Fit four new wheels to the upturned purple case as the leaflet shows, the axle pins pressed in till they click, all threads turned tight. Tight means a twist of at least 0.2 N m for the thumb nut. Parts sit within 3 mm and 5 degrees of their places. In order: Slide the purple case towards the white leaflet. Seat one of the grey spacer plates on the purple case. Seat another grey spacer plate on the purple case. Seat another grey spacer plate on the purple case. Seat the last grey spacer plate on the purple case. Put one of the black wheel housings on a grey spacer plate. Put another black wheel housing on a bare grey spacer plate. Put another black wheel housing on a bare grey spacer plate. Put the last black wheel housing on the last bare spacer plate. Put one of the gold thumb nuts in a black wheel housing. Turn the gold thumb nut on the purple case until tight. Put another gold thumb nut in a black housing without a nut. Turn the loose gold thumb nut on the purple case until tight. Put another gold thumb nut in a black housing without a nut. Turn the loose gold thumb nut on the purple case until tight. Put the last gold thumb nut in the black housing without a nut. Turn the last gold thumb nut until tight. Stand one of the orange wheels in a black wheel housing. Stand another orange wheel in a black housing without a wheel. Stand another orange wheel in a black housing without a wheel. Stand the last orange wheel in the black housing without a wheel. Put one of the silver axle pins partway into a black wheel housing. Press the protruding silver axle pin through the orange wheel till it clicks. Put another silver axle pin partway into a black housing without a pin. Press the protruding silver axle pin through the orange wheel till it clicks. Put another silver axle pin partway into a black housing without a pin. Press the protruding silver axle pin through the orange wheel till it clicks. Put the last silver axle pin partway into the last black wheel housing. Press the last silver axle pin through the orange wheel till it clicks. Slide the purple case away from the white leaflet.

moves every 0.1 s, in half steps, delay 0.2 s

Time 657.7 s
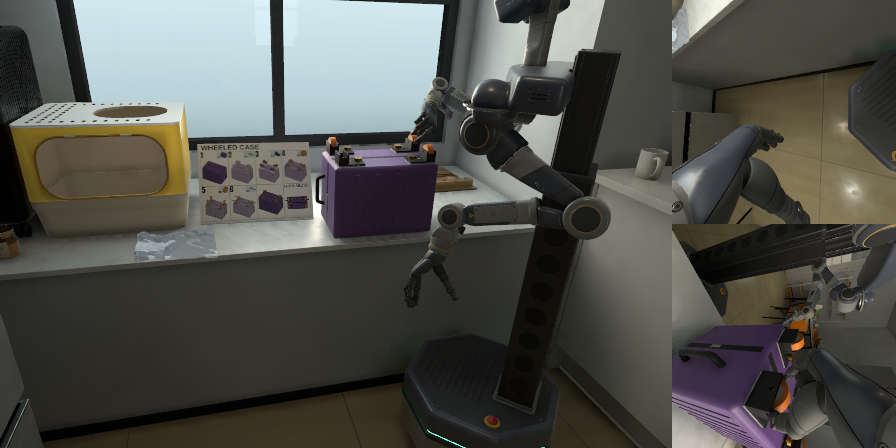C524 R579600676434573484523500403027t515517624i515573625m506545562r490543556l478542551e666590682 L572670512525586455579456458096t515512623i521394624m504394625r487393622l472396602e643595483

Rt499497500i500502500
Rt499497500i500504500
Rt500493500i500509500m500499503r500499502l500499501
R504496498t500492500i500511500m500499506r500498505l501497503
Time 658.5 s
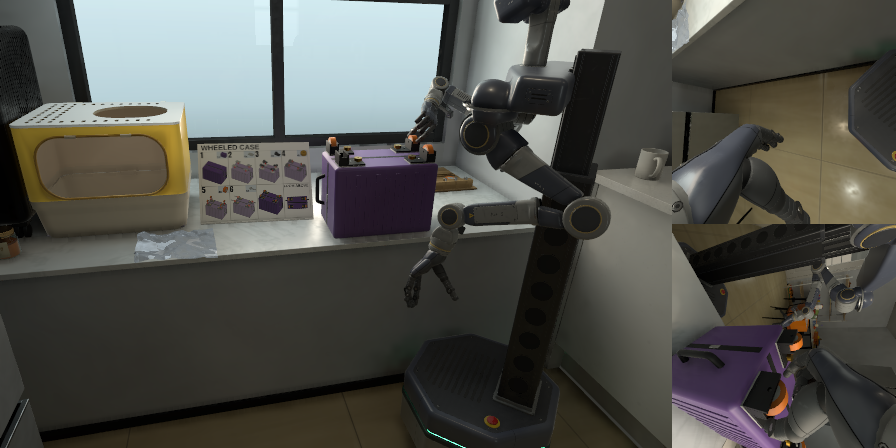C524 R580597676434573484523499403044t514506624i515586626m506544569r490541561l478540555e666590683 L572670512525586455579456458096t515512623i521394624m504394625r487393622l472396602e643595483

R503456502500516500500r500500502l501499504
R492468505500530500500m500500501r500500502
R483482508502542501500
R480494518501552503500r500501502e528510485
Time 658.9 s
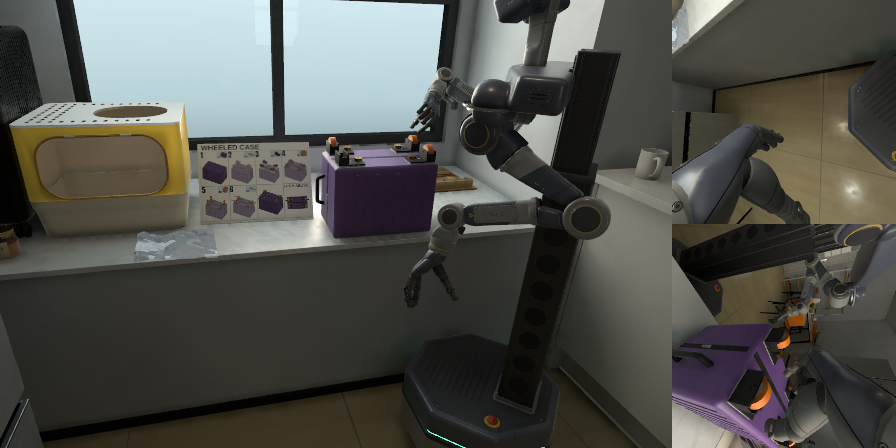C524 R579589678433574495507499400044t515506624i515587626m506544574r490540565l479539559e669586684 L572670512525586455579456458096t515512623i521394624m504394625r487393622l472396602e643595483

R480498528501556503500e534510483
R484502537499558502500e531508484
R491504546499558502500e529508483
R497506555502558501500e529506483
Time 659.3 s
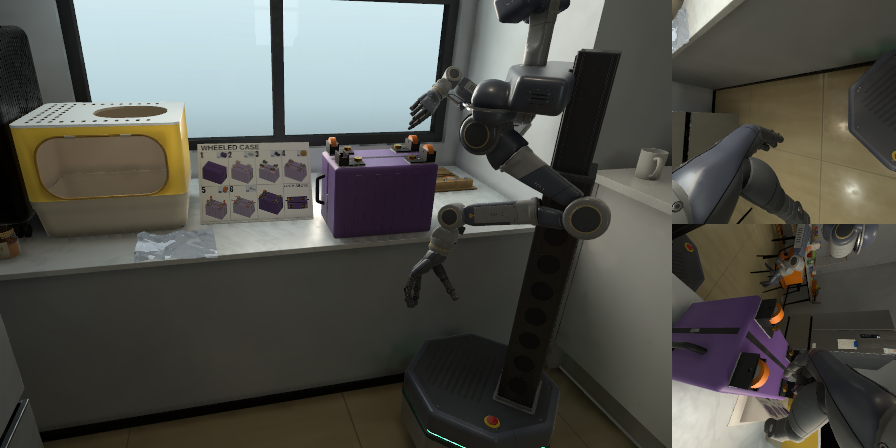C524 R576589685435573520470499405044t515506624i515587626m506544574r490540566l479539559e675588681 L572670512525586455579456458096t515512623i521394624m504394625r487393622l472396602e643595483

R503506563502558501500e528502485
R511508570502560501500e528500485
R519510575502560501500e526500485
R527510578502558501500e523498486
